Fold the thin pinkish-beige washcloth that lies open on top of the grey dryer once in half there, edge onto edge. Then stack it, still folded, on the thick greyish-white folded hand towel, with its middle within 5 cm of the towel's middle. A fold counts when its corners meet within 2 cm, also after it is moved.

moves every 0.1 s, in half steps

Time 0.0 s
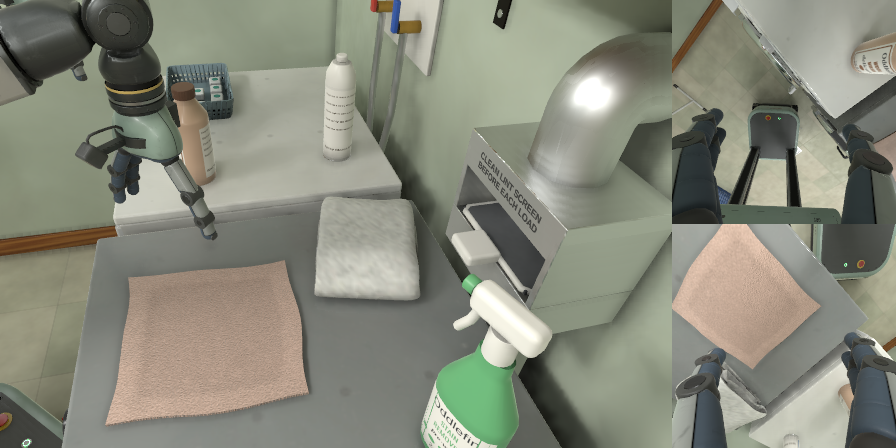C540 R449598373500600500414500551126t500425646i512574647m488574647e426544362 L382584453500600500586500449126t500575645i512426647m488426647e362531437

R500502496t500501500i500499500m500499500 L500500496
R500500502500504500500t500502501i500498501m500498501
R502500498500510500500t500508503i500494502m500494502 L500500498
R504500494500526500500t500504500i500496500m500496500 L502500494
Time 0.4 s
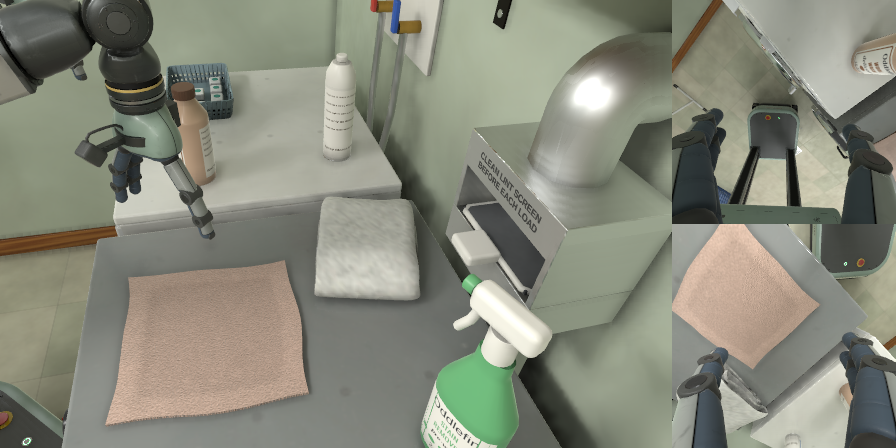C540 R448598374500600500415500553126t500427647i512572647m488572647e426544364 L381584453500600500586500449126t500575645i512426647m488426647e362531438

R506502494500542500500 L502500494
R506502496500562500500t500500498i500499499m500499499
R508502499500580500500t500502499i500498499m500498499
R510502503500594500500t500503499i500497499m500497499 L500500496
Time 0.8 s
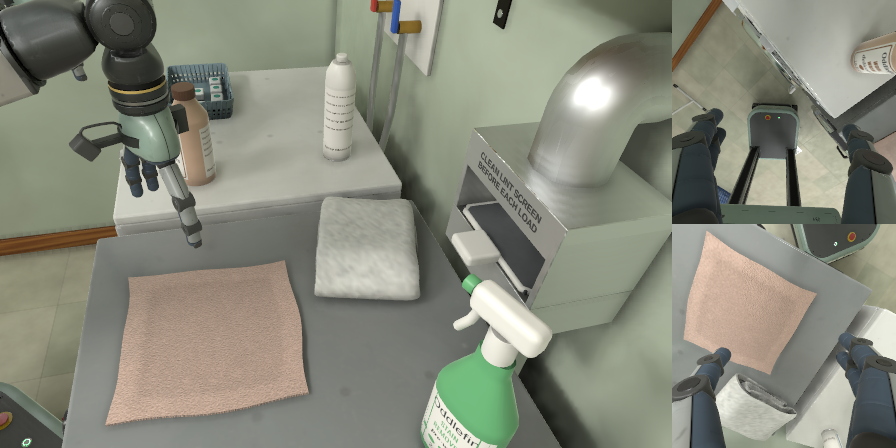C540 R449598373500600500439500579118t500432646i512567647m488567647e427544363 L382584453500600500586500449126t500575645i512426647m488426647e362531437

R510504505500602500500t500504500i500495500m500495500
R510508507500604500500t500504500i500496500m500496500 L500500498
R510512505500606500500t500504500i500495500m500495500
R512516505500606498500t500508500i500496500m500496500
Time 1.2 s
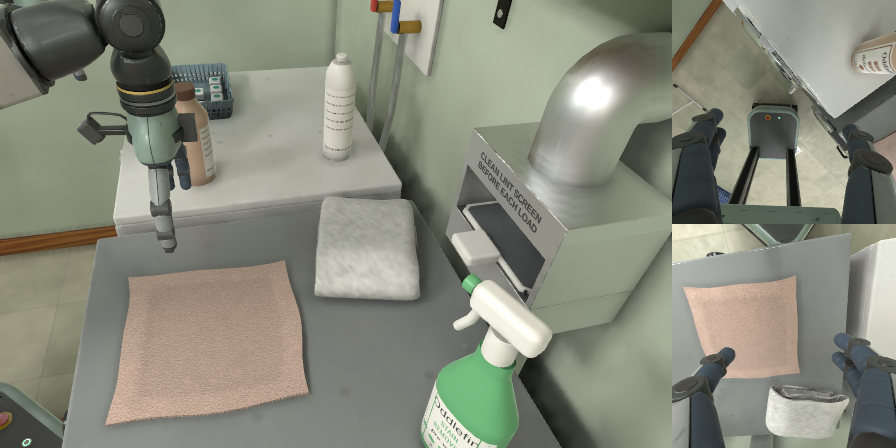C540 R451599375500600499491501600108t500437646i512562647m488562647e429545364 L382584453500600500586500449126t500575645i512426647m488426647e362531437

R512520503500608498500t500503500i500495500m500495500
R512524503500608498500t500508500i500496500m500496500
R510526503500608500500t500507500i500494500m500494500
R512530503500606500500t500508500
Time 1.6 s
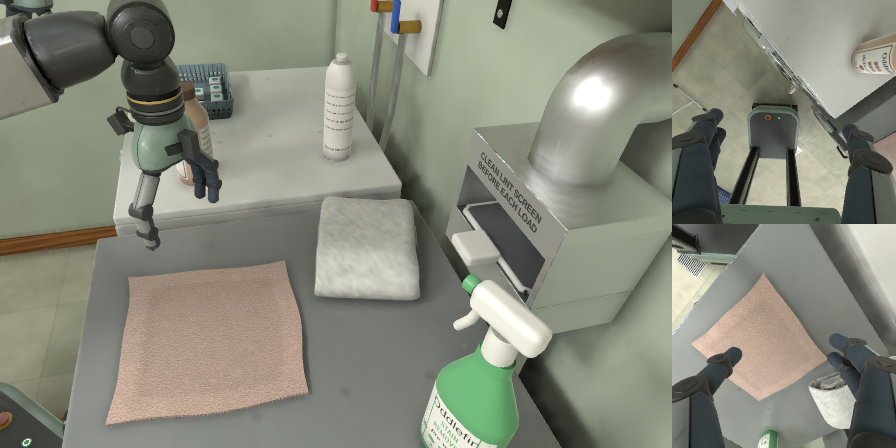C540 R453603376500600499548501588094t500445646i512556647m488556647e430547365 L381584453500600500586500449126t500575645i512426647m488426647e362531437

R512532503500606500500t500506500i500494500m500494500
R512536503500606498500t500506500
R510536503500608498500t500505500i500494500m500494500
R510538503500608498500t500506500
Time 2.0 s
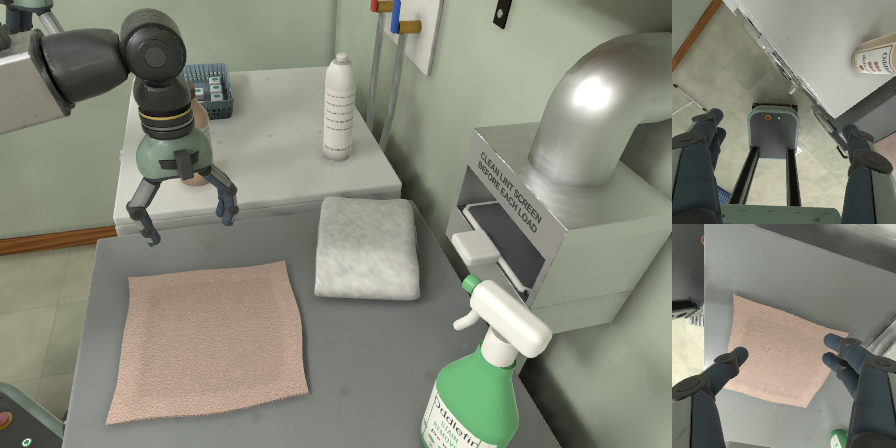C540 R454608377500600499588501547082t500452646i512550647m488550647e431551366 L381584453500600500586500449126t500575645i512426647m488426647e362531437

R512538503500608498500t500505500i500494500m500494500
R512538503500606498500t500505500i500495500m500495500
R512540503500606498500t500505500i500494500m500494500
R510538503502608498500t500505500i500495500m500495500
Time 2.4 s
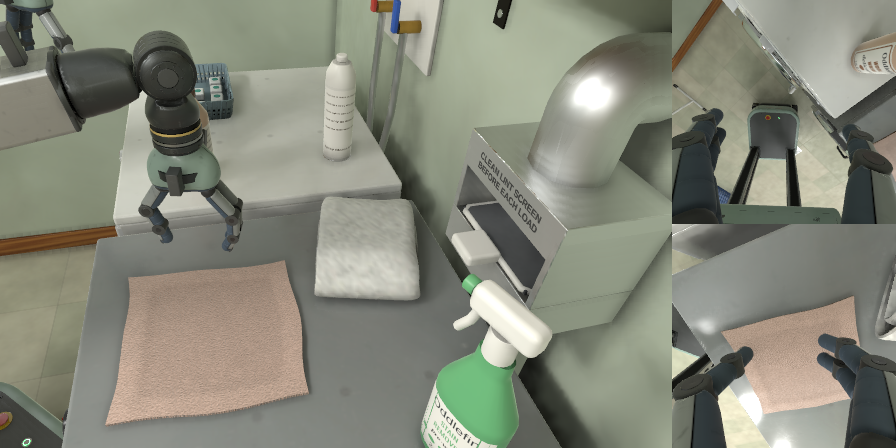C540 R456614377500600498600500491070t500458646i512544647m488544647e433556367 L381584453500600500586500449126t500575645i512426647m488426647e362531437

R510538503502608498500t500505500i500495500m500495500
R510538503500608498500t500504500i500495500m500495500
R510536503500606498500t500504500i500495500m500495500
R508534501500606498500i500495500m500495500
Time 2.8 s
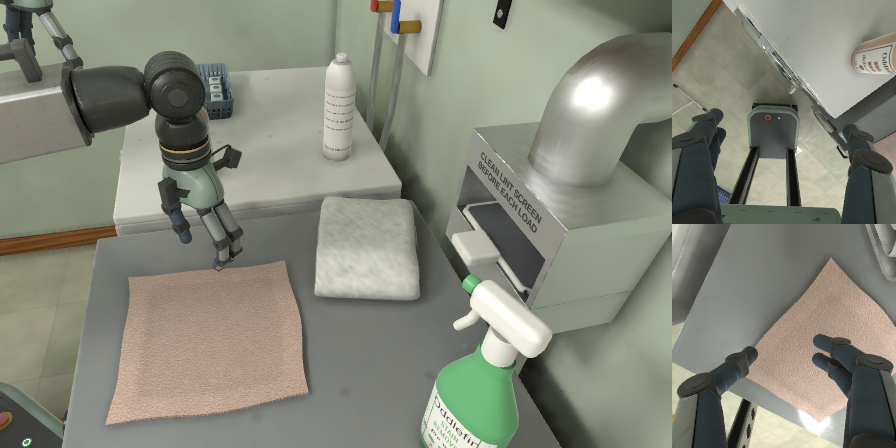C540 R457620378500600498578499437059t500462646i512539647m488539647e434561368 L381584453500600500586500449126t500575645i512426647m488426647e362531437

R506532500500604498500i500498500m500498500
R504528498500598498500t500508498i500495499m500495499
R504524498500586498500t500503500i500498500m500498500
R502520498500568500500t500499500
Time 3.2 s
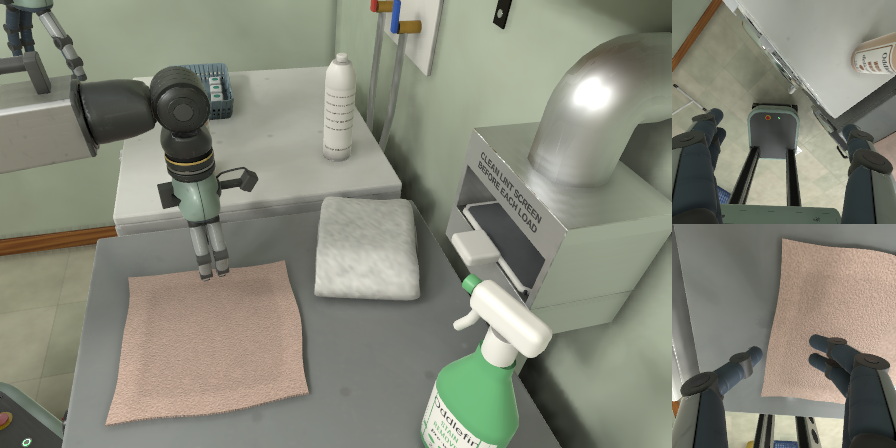C540 R458624379500600498541498409051t500467645i512535646m488535646e435564368 L381584453500600500586500449126t500575645i512426647m488426647e362531437

R502516498500548500500
R500512498500528500500
R500508498
R500506498
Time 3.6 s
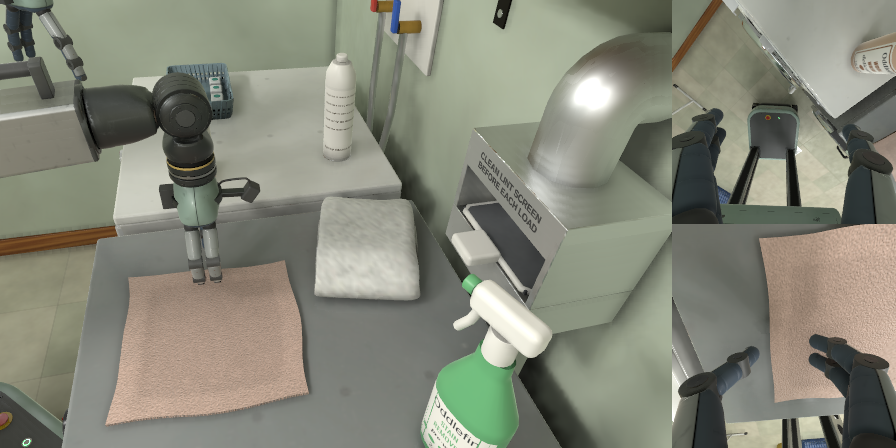C540 R458626379500600498520498402055t500464645i512536647m488536647e435566369 L381584453500600500586500449126t500575645i512426647m488426647e362531437

hold
hold
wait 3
R502502494
hold
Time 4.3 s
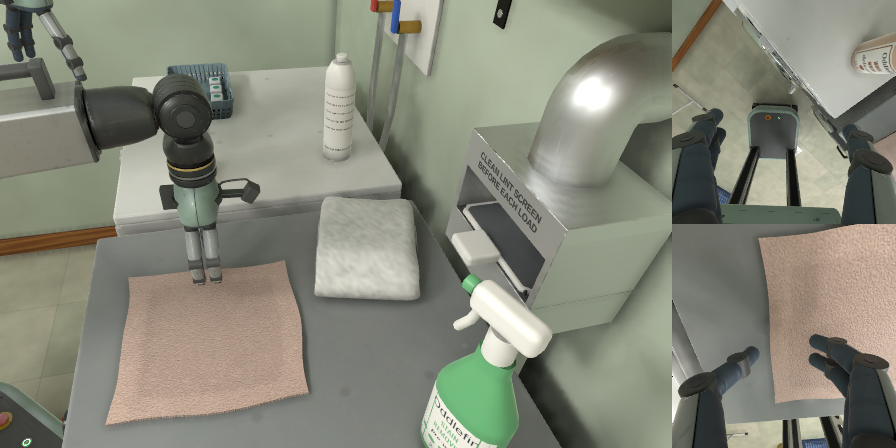C540 R458626379500600498520498402055t500464645i512536647m488536647e435566369 L381584453500600500586500449126t500575645i512426647m488426647e362531437

hold
hold
R500504496
R498516496502502500500
R494530494
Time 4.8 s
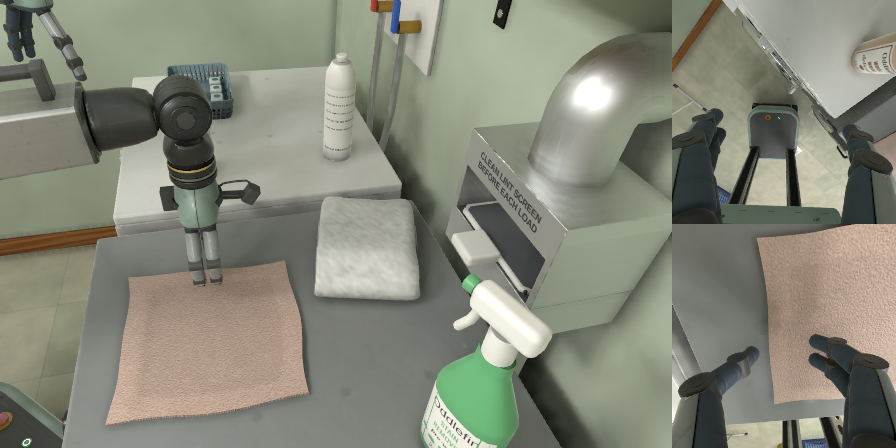C540 R458627378500600498520498402055t500464645i512536647m488536647e435567368 L381584453500600500586500449126t500575645i512426647m488426647e362531437

R494538496
R496540496
R500534498
R500528498
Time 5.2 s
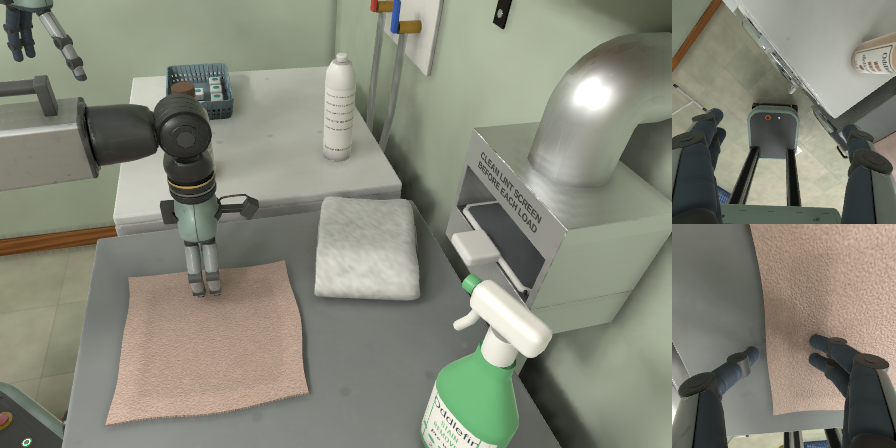C540 R457632378500600499519499402055t500464645i512536647m488536647e434571368 L381584453500600500586500449126t500575645i512426647m488426647e362531437

R500518498
hold
hold
hold
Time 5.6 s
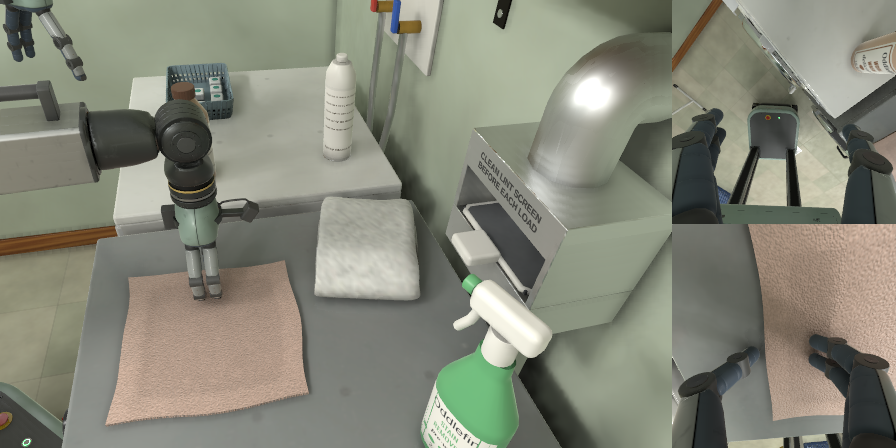C540 R457634378500600498519498402054t500464645i512535646m488535646e434573368 L381584453500600500586500449126t500575645i512426647m488426647e362531437

R500508494t500502500i500499500m500499500
R503508492t500506499i500496500m500496500
R503508490t500505500i500495500m500495500
R503508490500500500500t500503499i500498500m500498500
